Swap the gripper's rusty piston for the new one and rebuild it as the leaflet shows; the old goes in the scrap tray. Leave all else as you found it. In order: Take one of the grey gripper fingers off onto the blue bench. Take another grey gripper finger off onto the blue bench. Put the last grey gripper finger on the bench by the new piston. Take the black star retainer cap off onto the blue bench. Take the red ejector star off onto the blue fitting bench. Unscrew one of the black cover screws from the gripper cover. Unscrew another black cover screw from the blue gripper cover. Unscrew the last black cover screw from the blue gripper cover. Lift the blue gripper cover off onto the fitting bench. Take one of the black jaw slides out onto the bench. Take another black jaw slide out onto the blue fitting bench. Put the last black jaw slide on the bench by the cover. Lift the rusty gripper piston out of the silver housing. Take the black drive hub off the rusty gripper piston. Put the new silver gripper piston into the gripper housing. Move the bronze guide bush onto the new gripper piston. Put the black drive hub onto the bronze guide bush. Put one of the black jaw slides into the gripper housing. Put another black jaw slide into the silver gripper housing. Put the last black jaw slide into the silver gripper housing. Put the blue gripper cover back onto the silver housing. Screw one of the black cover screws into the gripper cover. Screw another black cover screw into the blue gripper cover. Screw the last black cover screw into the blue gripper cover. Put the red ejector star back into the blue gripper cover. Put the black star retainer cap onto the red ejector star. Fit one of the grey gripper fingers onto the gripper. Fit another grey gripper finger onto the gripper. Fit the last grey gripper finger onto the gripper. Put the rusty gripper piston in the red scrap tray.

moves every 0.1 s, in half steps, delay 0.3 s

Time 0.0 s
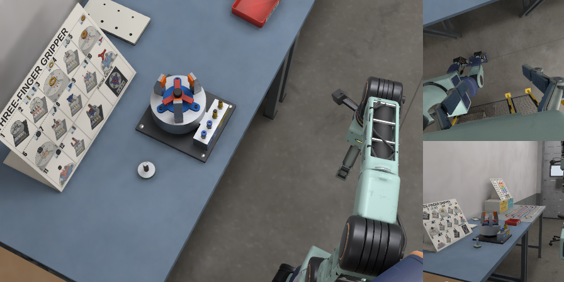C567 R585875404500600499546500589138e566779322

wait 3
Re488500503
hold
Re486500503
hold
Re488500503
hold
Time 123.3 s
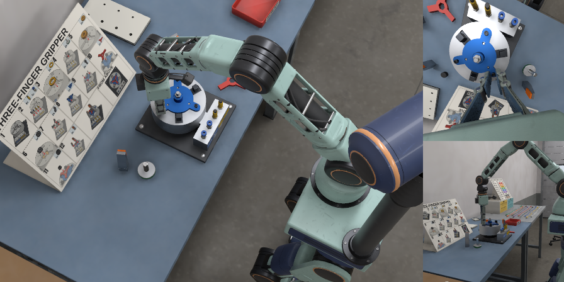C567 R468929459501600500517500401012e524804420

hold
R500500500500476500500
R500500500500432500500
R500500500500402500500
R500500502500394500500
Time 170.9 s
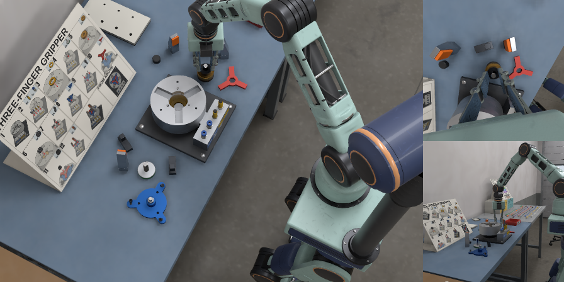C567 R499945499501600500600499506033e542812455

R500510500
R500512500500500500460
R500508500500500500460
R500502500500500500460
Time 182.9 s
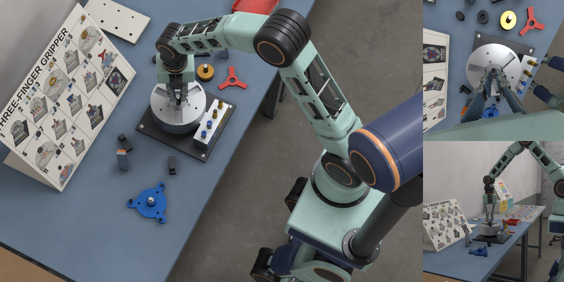C567 R480929467501600500600499506013e536800433

hold
R500502500500500500515
hold
hold
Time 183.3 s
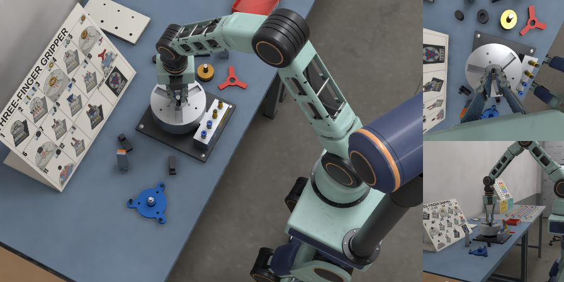C567 R480931467501600500600499506013e536801434

hold
R500500500
hold
R500492500
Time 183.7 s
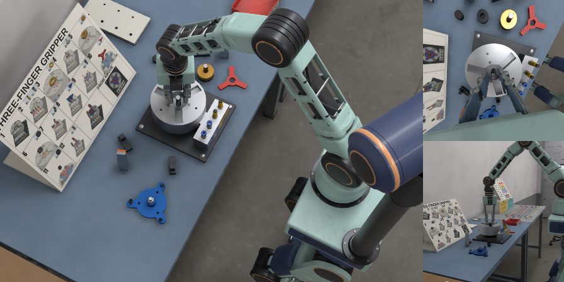C567 R480931467501600500600499506028e536801434

R500476500
R502468504
R507470512e518490503
R516480529500502500534
R529488550
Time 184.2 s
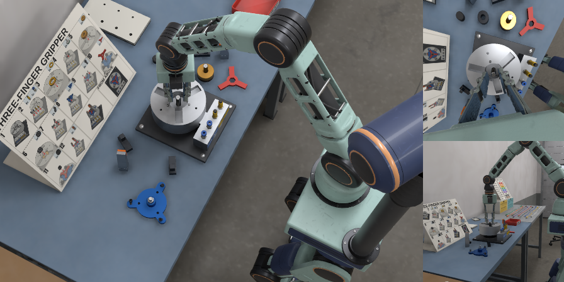C567 R480928467501600500600499506028e536800433

R541498567
R548506581
R550516585
R548526583
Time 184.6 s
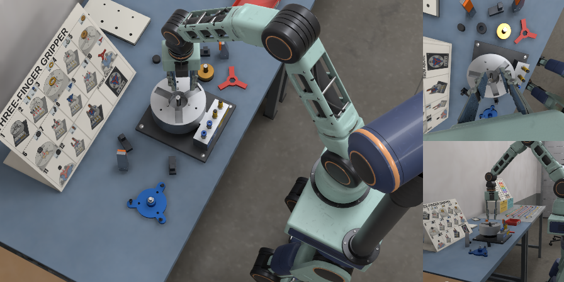C567 R485924474501600500600499505043e540798435

R543536573500500500500
R534546558
R523548539
R509544519
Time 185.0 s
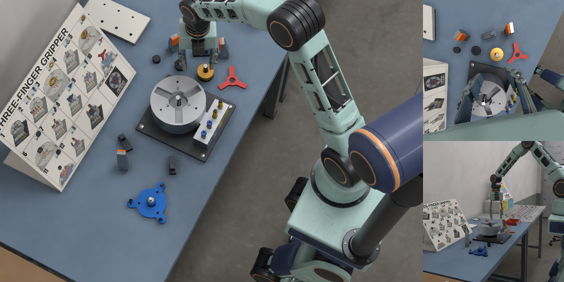C567 R495928492501600500600499505062e544802443

R502530504
R500514498
hold
hold
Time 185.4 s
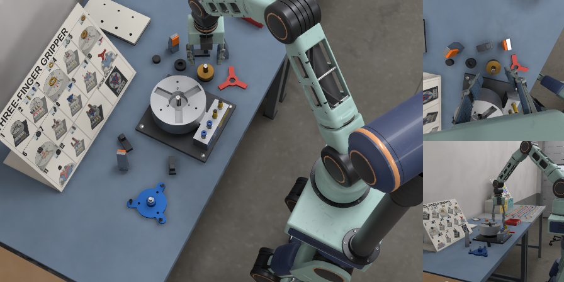C567 R499938499501600499600499505062e543808451

hold
R500512500
R498526500
R498542500
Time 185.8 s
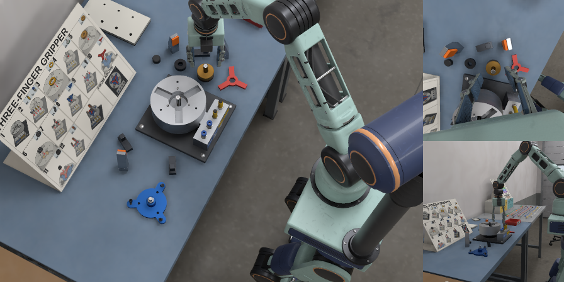C567 R499939499501600500600499505062e542809451

R500548502
R502542500
R502530500
R500514500
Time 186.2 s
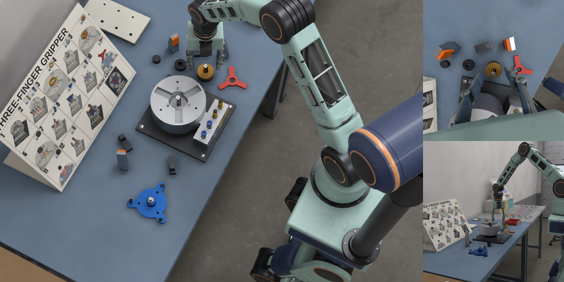C567 R499945499501600499600499505062e541811453

hold
hold
R500500500500500500460
R500500500500500500460
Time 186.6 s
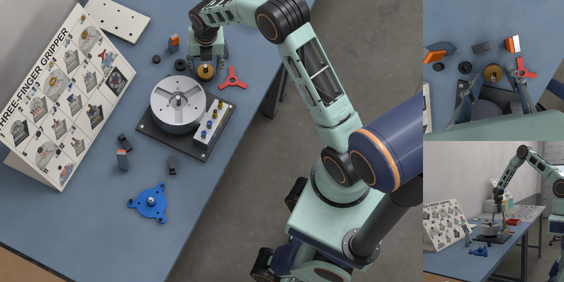C567 R499951499501600500600499505062e539815455

R500500500500500500460
R500500500500500500460
R500500500500500500490
R500500500500500500490
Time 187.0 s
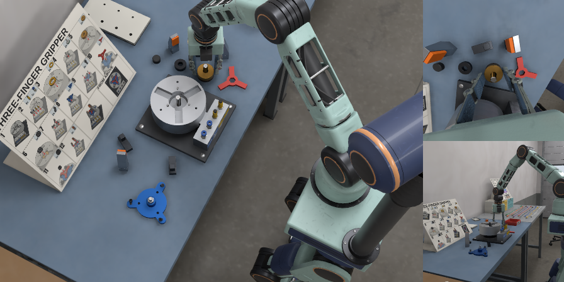C567 R499951499501600500600499505050e539815455

R500500500500500500490
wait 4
R500482500e512490499
R500464500
R500446500
R498436498
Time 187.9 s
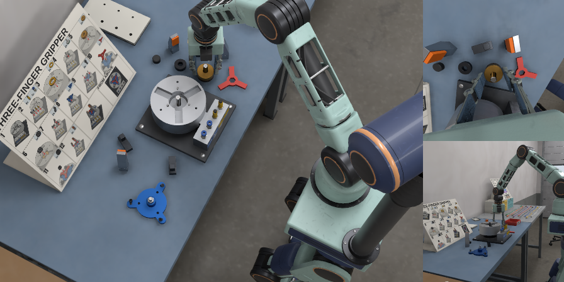C567 R499950499501600500600499505049e539815455

R496430494
R493432486
R480436465
R466440444
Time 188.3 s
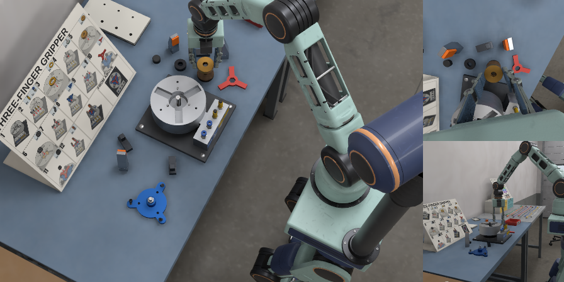C567 R499939499501600500600499505049e542809452

R457448429
R455460421
R452472419
R452480419
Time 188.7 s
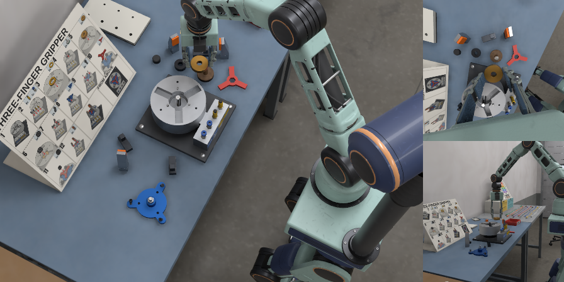C567 R493925490500600500600500505049e544802444

R459494431
R468508442
R480520465
R491524487
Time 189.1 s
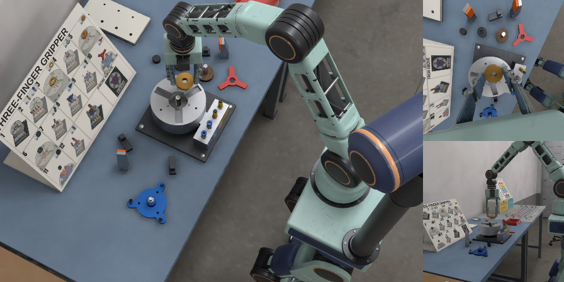C567 R484920473501600500600499505049e542797434

R498516498
hold
hold
R500498500
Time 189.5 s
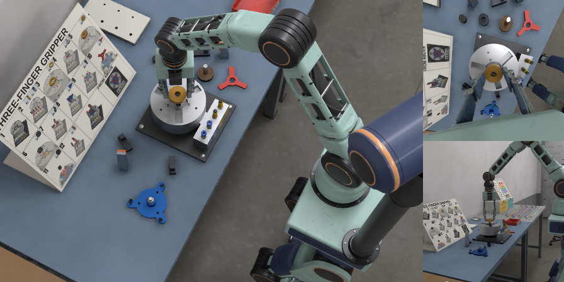C567 R480924467501600500600499505049e539798432

hold
R502500500
R502502500
R500504500
R500508500
R500510500
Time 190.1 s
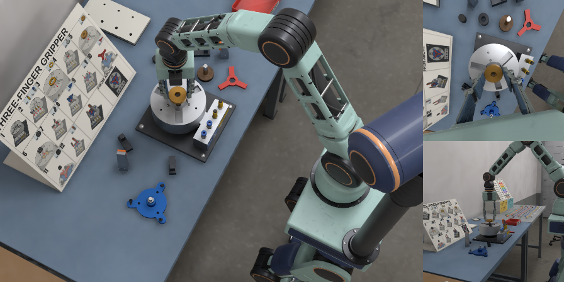C567 R480924467501600500600499505049e538798432

R500510498
R500510498
R502510500
R502510500
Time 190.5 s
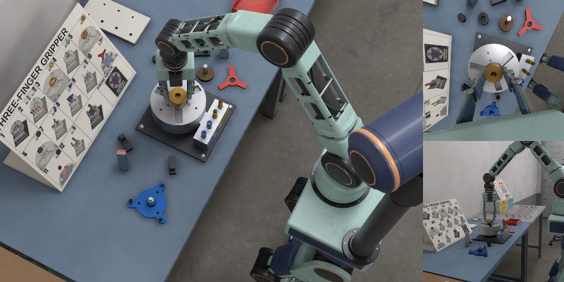C567 R480926467501600500600499505049e538799432

R500510500
R500510500
R500508500
R500506500
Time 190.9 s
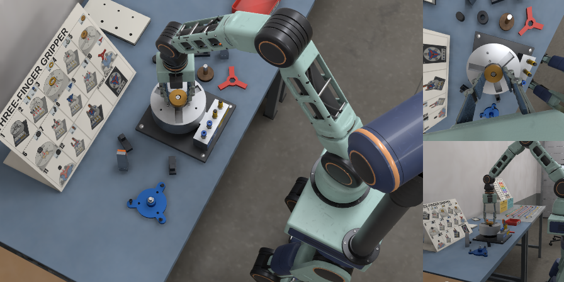C567 R480928466501600500600499505049e537800433

hold
R500500500
hold
hold
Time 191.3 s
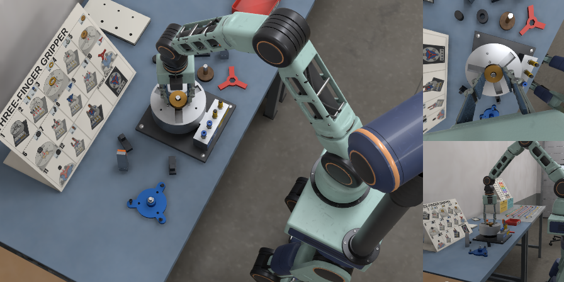C567 R480930466501600500600499505049e536801434

R500500500500500500514
R500500500500500500508
hold
hold
R500490500
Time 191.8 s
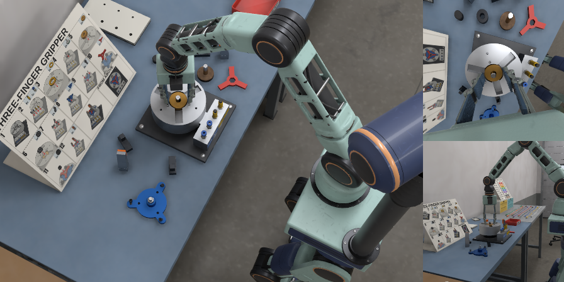C567 R480931466501600500600499505055e536801434

R500472500
R501462508
R501464522e517492507
R501480548
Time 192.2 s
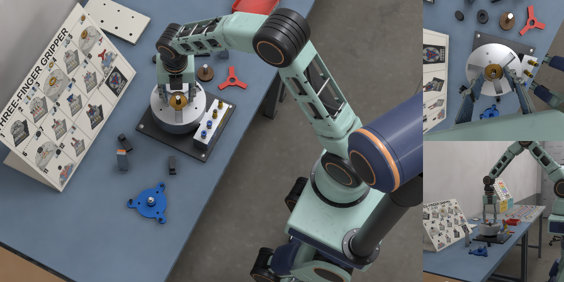C567 R480929467501600500600499505058e536800433

R499496576
R500516594500500500491
R501530602
R501544600
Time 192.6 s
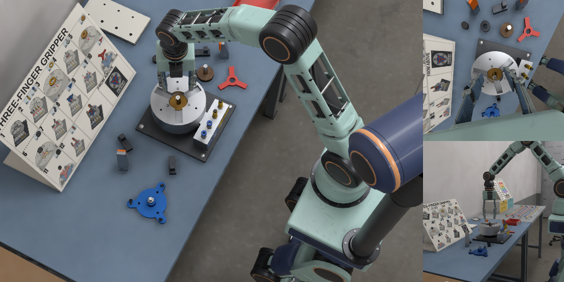C567 R480923474501600500600499505058e539799435

R500556592
R501568580
R500580562
R501576540
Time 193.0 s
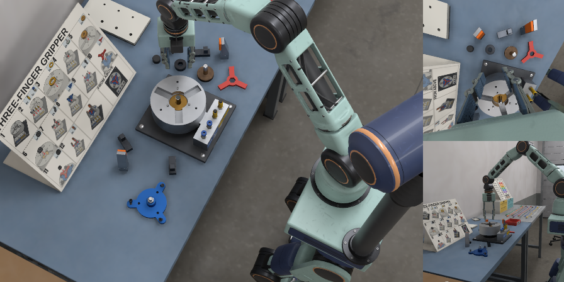C567 R480930495501600499600499505049e536809446

R499560516
R500538504
R498516500
hold
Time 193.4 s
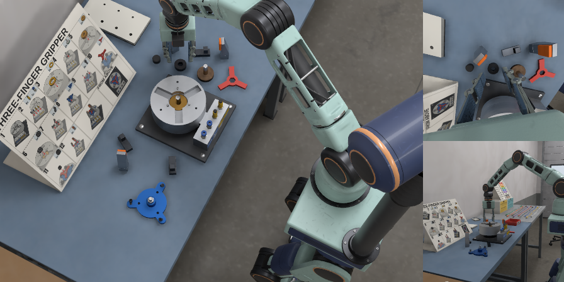C567 R480946506501600499600499505049e531823457

hold
R500500500
R500506500
R500514500
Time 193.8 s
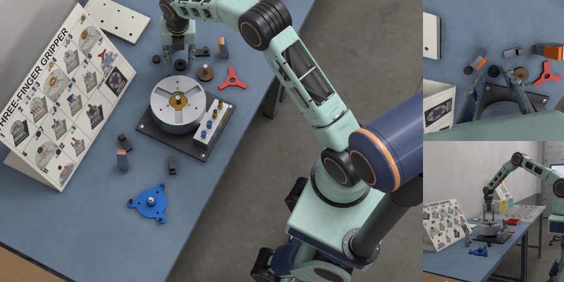C567 R480949507501600500600499505049e530826458

R500520500
R500520500
R500514500
hold
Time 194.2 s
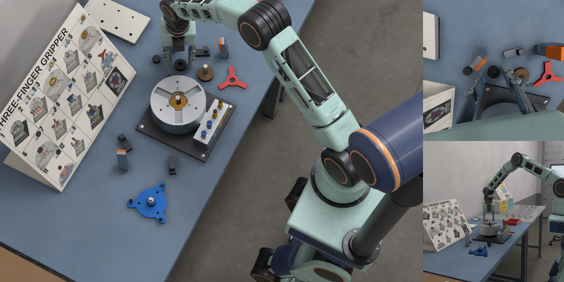C567 R480951507501600500600499505049e530827458

hold
R500500500500500500460
R500500500500500500460
R500500500500500500460
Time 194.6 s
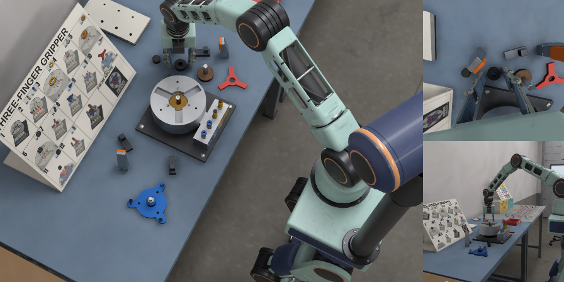C567 R480954507501600500600499505049e529828459

R500500500500500500463
hold
hold
hold
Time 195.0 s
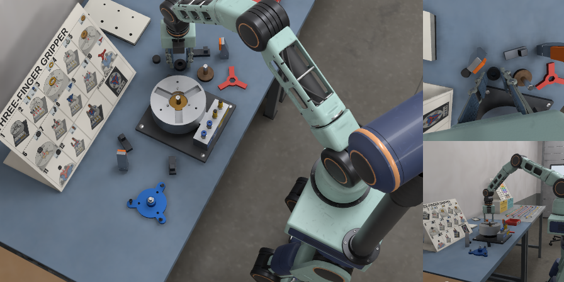C567 R480954507501600500600499505035e529828459

hold
R500484500
R500464500
R500438498
R500424494e521460487
R501416480
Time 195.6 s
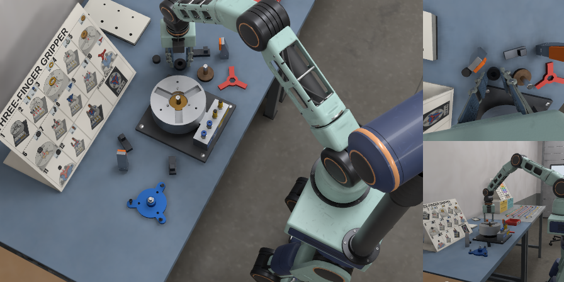C567 R480952507501600500600499505035e530828458

R501418462
R498428440
R499438426
R500450418
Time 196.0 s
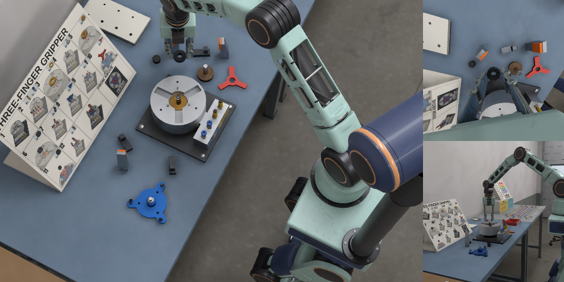C567 R480935504500600500600500505035e534818455

R500460414
R498472408
R498482410
R499496422
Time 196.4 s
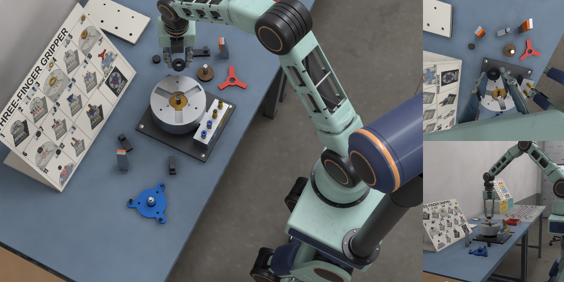C567 R480923488500600501600500505035e538805443

R500508440
R500518464
R499524484
R500518496
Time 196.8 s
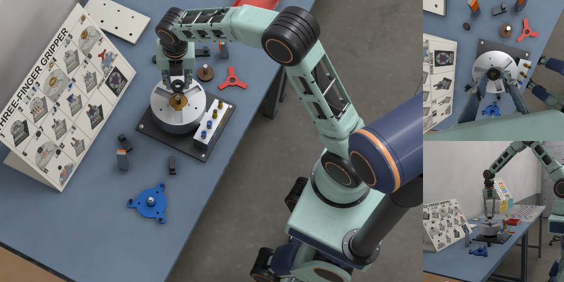C567 R480920470500600501600500505035e540798433

hold
hold
hold
R500500502
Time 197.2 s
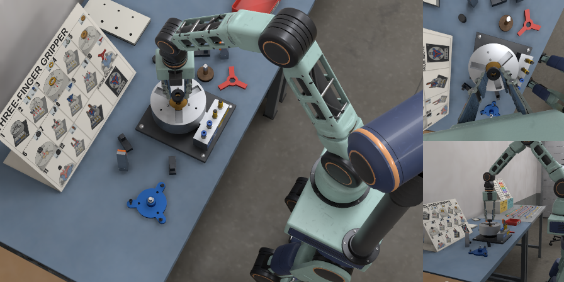C567 R480924466501600500600499505035e539798432

R500504502
R500508502
R500510500
R500510500
R500510500
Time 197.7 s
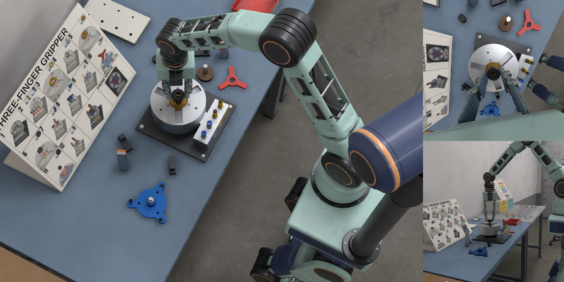C567 R480925467501600500600499505035e539798432

R500510500
R500512500
R500512500
R500510500
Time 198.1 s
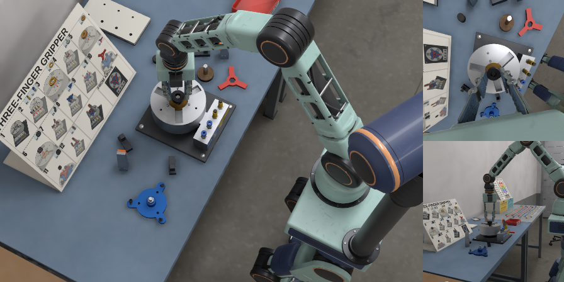C567 R480927467501600500600499505035e538799433

R500510500
R502510500
hold
hold
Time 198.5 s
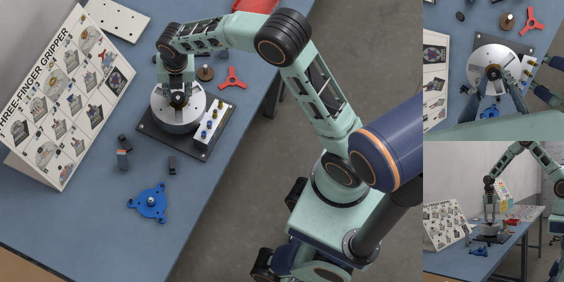C567 R480929467501600500600499505035e537800434

R500500500
hold
R500500500500500500515
R500500500500500500508
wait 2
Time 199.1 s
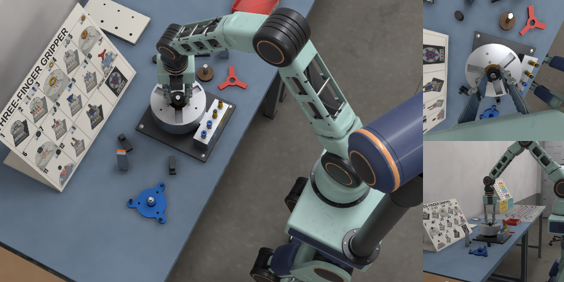C567 R480931467501600500600499505035e536801434

R500496500
R500482500
R500468498
R499468488
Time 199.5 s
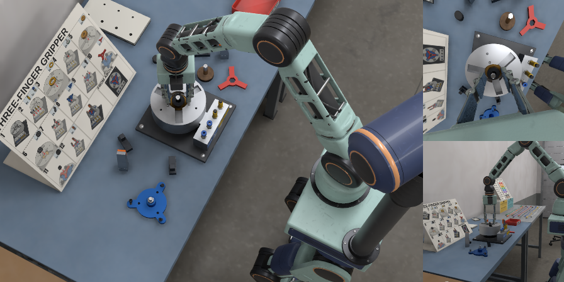C567 R480930467501600500600499505043e536801434

R496478472
R494492442
R490500416500498498485
R489512401
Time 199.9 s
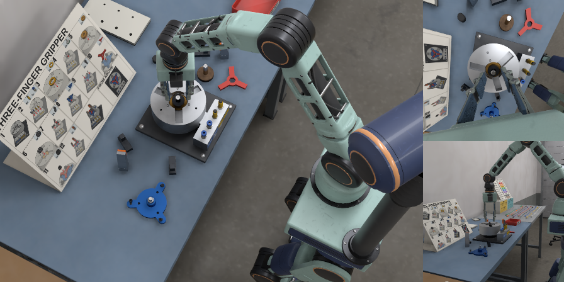C567 R480925466500600500600500505043e538798432

R489522399500500500500e490494469
R491534400
R491542404
R492556414
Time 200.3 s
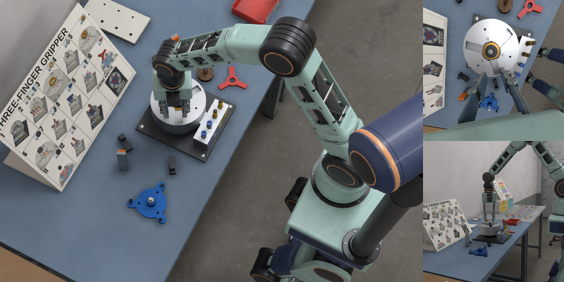C567 R478925450501600500600499506031e538795424

R493566432
R497560460
R499546482
R500524496
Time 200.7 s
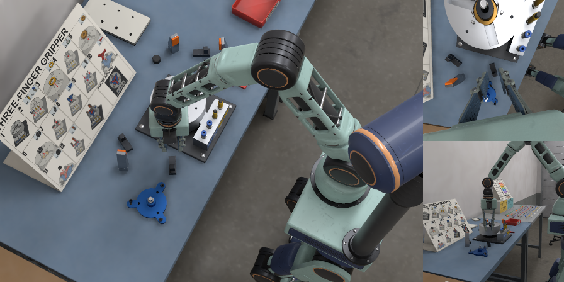C567 R477934429501600501600499506028e532797418

R500508500
hold
hold
R500516500
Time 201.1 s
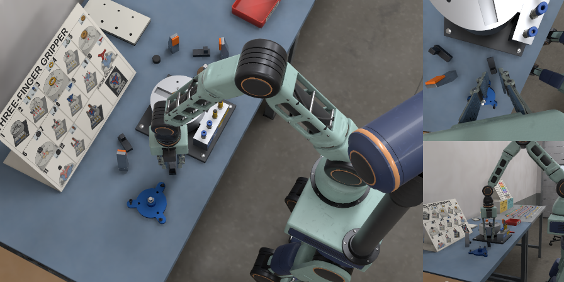C567 R476944424501600500600499506028e525802417

R500530500
R498534500
R500530500
R500518500
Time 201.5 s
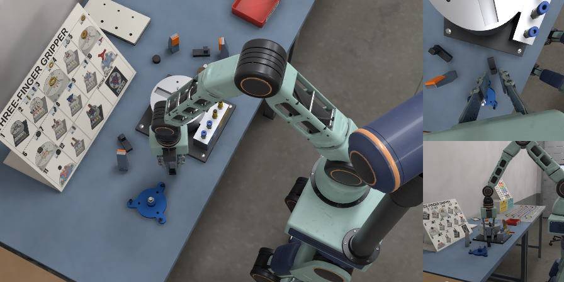C567 R476946424501600500600499506028e525802417

hold
hold
R500500500500500500472
R500500500
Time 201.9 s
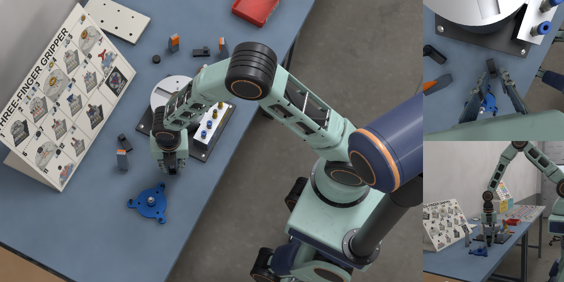C567 R476952424501600500600499506028e521806417

hold
hold
hold
hold
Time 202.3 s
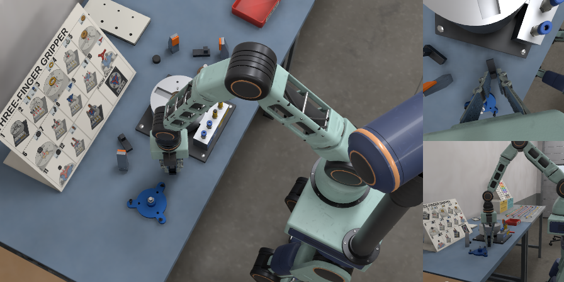C567 R476952424501600500600499506014e521806417

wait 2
R500482500
R500462500
R500436500
R500420502
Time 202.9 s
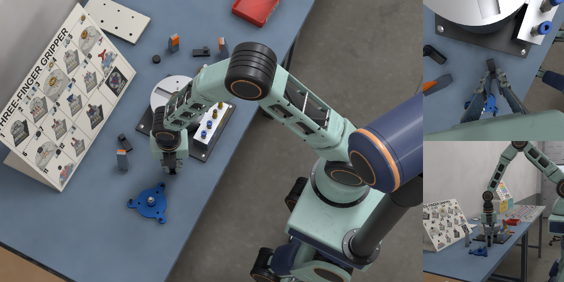C567 R476952424501600500600499506014e521806417

R503412510
R504416524
R507428546
R511444567
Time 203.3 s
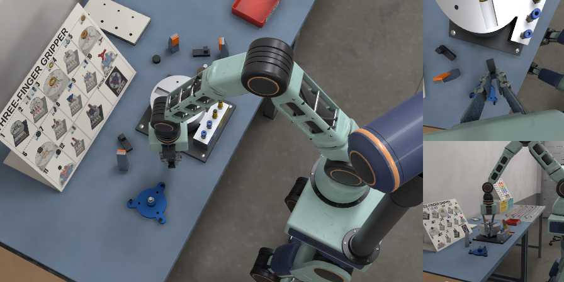C567 R476937424501600500600499506014e529799416

R514464585
R516482591e517502539
R514500581
R512512565
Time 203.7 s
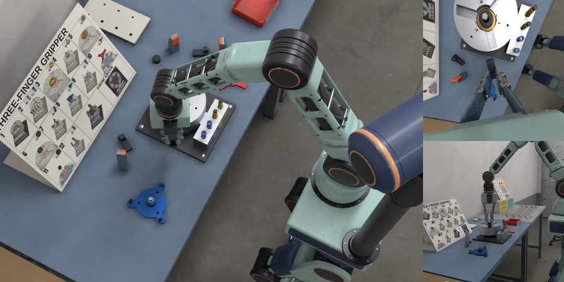C567 R478923435501600500600499506014e539792417

R507520538
R503522516
R500512504
hold
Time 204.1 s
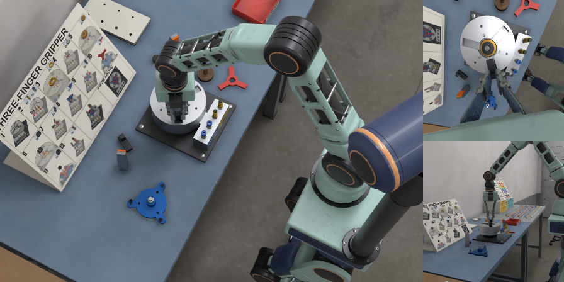C567 R481923451501600499600499506014e540794425

R500500500
hold
hold
hold
hold
